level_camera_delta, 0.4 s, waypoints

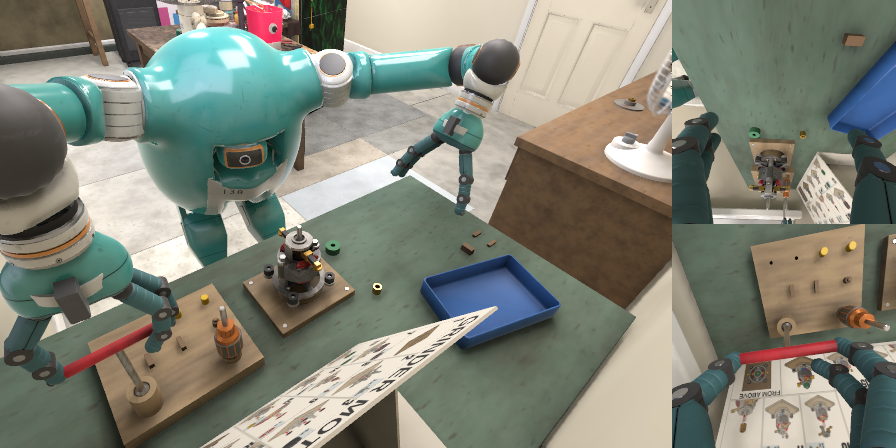R -207 362 212, -1 100 -1, 84 1 54, 79, tips 0 -51 146, 12 56 146, -12 36 147. L 202 396 587, -33 91 -27, 63 0 -77, 126, tips 0 75 145, 12 -74 147, -12 -74 147. Base. Camera 526, 4 65 76, 100 -7 0

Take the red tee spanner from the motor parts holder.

R500500500500500500477t500531495i500464497m500485497 L500500500i500500500 B500500500
